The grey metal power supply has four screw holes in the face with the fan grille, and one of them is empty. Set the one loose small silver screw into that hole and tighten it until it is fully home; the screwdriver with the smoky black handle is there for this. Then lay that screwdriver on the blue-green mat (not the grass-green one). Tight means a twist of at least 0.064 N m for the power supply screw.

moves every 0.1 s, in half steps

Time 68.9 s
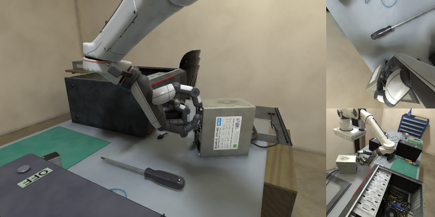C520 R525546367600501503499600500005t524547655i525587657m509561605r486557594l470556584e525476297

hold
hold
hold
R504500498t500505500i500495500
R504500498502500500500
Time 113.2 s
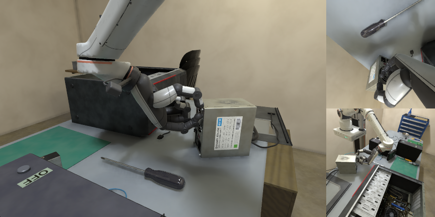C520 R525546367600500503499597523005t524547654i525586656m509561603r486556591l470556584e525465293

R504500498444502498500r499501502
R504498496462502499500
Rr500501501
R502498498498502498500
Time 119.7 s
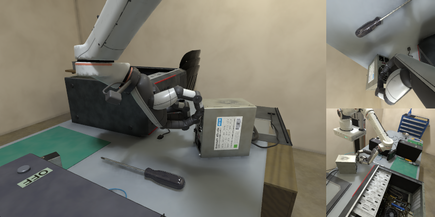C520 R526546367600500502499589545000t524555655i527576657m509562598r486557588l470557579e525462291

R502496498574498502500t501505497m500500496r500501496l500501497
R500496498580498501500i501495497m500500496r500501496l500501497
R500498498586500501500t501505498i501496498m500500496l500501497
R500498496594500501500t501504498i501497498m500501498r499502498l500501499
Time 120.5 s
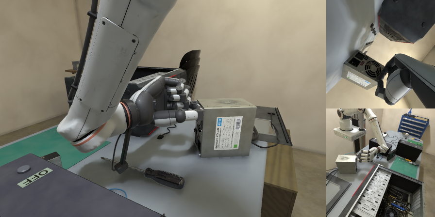C520 R526545367600501503497492600000t524555655i527576657m509563593r486559583l469558576e518465285

R500500500438500494500t501498500i500502500
R502500500406500497500t501497500i500503500
R502500500404500499500t500497500i499503500
R502498500408500501500t500496500i499506500m500500503r499500504l500498503
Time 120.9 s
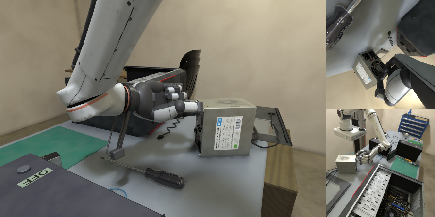C520 R526546367600498503498548588000t524552655i526579657m509563593r487558583l470558575e522459286

R502498500416500503500t500498500m500501505r499500505l501497504
R502498500422502503500m500501506r499499504l500498507
R502498500428502502500t500505500i500496500m500499509r500499508l500499507
R502498500436502500500t500506500
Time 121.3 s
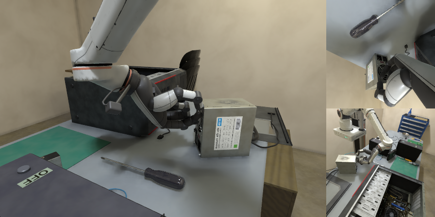C520 R525546367600499503499590544001t524551655i526583657m509563601r486557589l469555582e525462291

R504500498440502500500i500495500
R504500496442502500500t500504500i501495500
R504500498452502498500t501499500i501495500
Rt500500499i500499499
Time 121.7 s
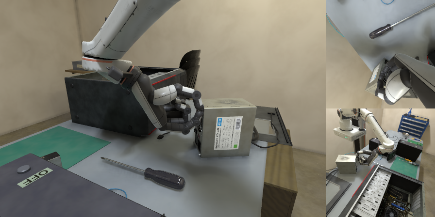C520 R525546367600501504499600503000t524554656i527576657m509561605r486557594l469555584e525473297

Rt500503498i500499498m500500498r500501498l501501498
Rt500506498i500497498m500500495r500500496l501501496
R502498496504500500500r500500496
R502498496504500500500m500500495r500500496l501501496
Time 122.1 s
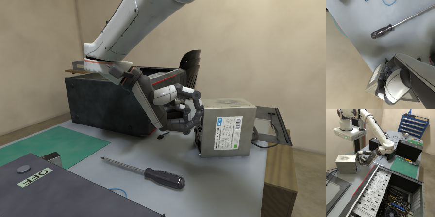C520 R526546367600500503500600502000t524555655i526576656m509562601r486557590l470556581e525474297

R502498498512500498500m500500496r500501496l500501497
R502498498534500499500i501496498m500500496r500501496l500501497
R502498498554500502500m500501497r500501497l500501497
R502496498562500504500
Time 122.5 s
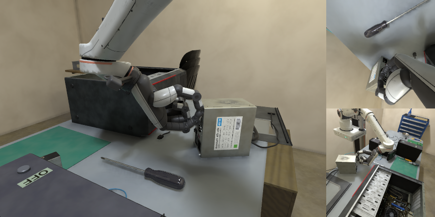C520 R526546367600499502500597525000t524555655i527576656m509562596r486558585l470557577e525467294

R502496498566498502500
R502498496572498502500
R502498496578498503500
R502498496584498501500
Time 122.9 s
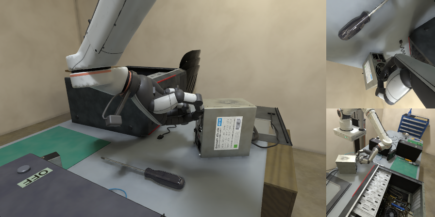C520 R526546367600500502498571571000t523555655i527576656m509563595r486558585l470558576e524458287

R502498498588500501500
R502498496596500501500
R502498496602498499500t501504498i500497498r499501500l500500501
R500500496576498498500t501502499i500498499
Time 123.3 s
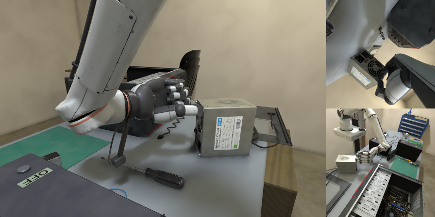C520 R526545367600502502497507600000t523555655i526576657m509563595r486558585l470558576e519462285

R500500498534500497500t500499500i501500500r501500500l500500499
R502500500478500495500i500501500r501499500l500500499
R504502500424500494500t501498500i500502500
R502498500402500497500t500497500i499503500
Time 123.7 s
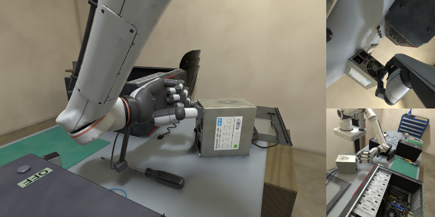C520 R526545367600499503498518598000t523554655i527577657m509563595r487558585l469558576e519462285

R500498500404500501500t500496500i499504500
R502498500412500503500t500494500i499508500m500499504r499499503l501498503
R502498500418500503500m499499507r499499506l501498505
R502498500422500501500t501498500m499499507l501499506
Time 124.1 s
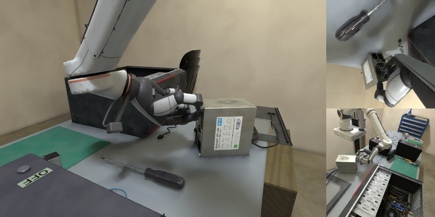C520 R526546367600499503499577564004t523548655i526585657m509562599r486557588l470556579e524459288

R502500500428502502500r500501505l500500505
R504500500438502500500m500500503r500500503
R504498498442502500500m500501503r500500502
R504498496444502498500r500500501l501499501
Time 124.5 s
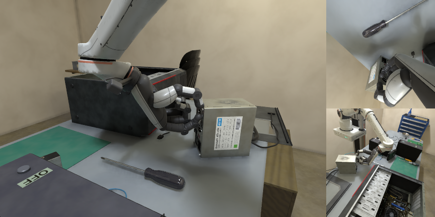C520 R526546367600500504499598519005t524547655i525587657m509561604r486557593l469556584e525467294

R502498498458502499500
Rm500500501
R504498496498502498500
hold
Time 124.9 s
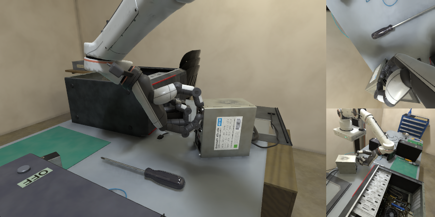C520 R526546367600500503500600500005t524547655i525587657m509562605r486557594l470555584e525475297

hold
R500498498
hold
hold
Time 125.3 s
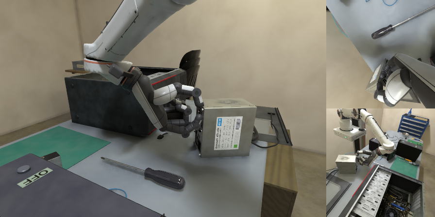C520 R526546367600500503500600500005t524547655i525587657m509562605r486557594l470555584e525475297

R502498498
Rt500505500i500495500
R502500498502500500500
R502500498504500500500i500495500
R500498498t500503500i501495500
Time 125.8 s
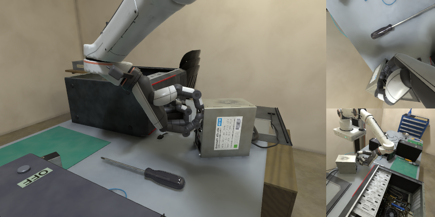C520 R526546367600500503500600502000t524552655i526582657m509562605r486557594l470555584e525475297

R500496500502500500500t500498500i501494500
R502498498504500500500i501494499
Rt500500499i500498499
R502498498506500500500t500504498i500498498m500500499r500500499l500501499
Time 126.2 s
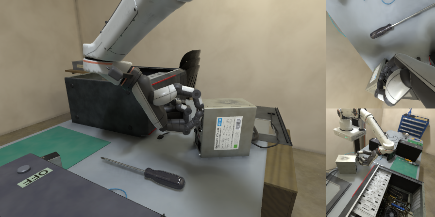C520 R526546367600499503500600504000t524552655i527577656m509562605r486557593l470555584e525474297

R502498498526500501500t500503500i500498500m500500501r500500501l500501500
R502498498550500502500t500505501i500497501m500500501
R500496498560500502500t501501500i499500500m500501500r500500501
R500498498564498502500t501503498i500498498m500500497r500500497l500500498
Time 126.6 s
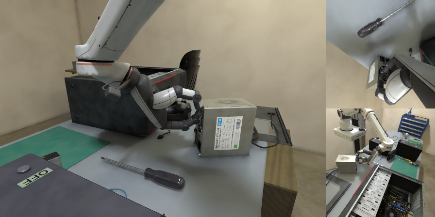C520 R525546367600499502500592539000t524554655i526576657m509562605r486557594l470556584e525465293

R502498498570498502500m500499495r500500496l500500496
R502498498574498502500t501506497i501496498m500500495r500500496l501501496
R502498498578498503500m500500495r500500496l501501496
R500498496586498501500t502507497i501495498m500500495r500500496l501501497
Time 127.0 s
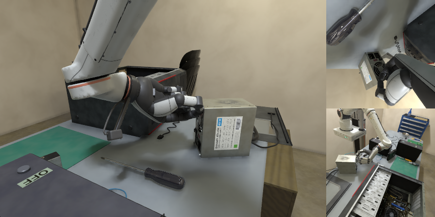C520 R526545367600500502498556583000t523553655i527576656m509562599r486557588l470557579e523458287

R500498496582498501500t501505498i500496498m500500498r500500498
R500500498552498500500t501501499i500499499m500500502r500500501l500500501
R502500498512498498500t501500500i500500499r500500503l500499502
R502500498462500497500t501499500i500501500
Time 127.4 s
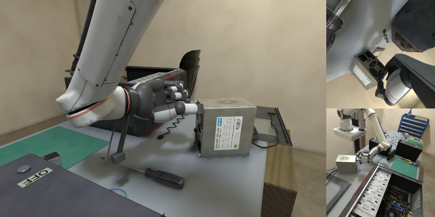C520 R526546367600500503497532595000t524553655i526576656m509561599r486557589l470557580e521459285

R502500500424500496500t500498500i500502500l500500501
R502500502414500499500t500497500i500503500m500500501
R502500500420500501500t500493500i499509500m500500503r500500502l500500502
R502498498424502502500t501496500r500500503l500500502
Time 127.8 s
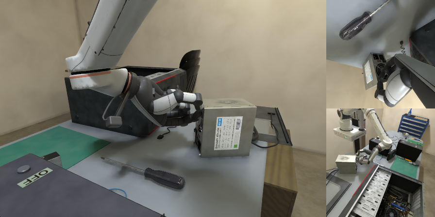C520 R526546367600499503499581558003t524548655i526583656m509562602r486557591l469556581e524459288

R502498498428502500500m499500503l500500502
R502498500436500500500m499500503r500500502l500500502
R502500498442502500500
R504500498444502500500l501499501
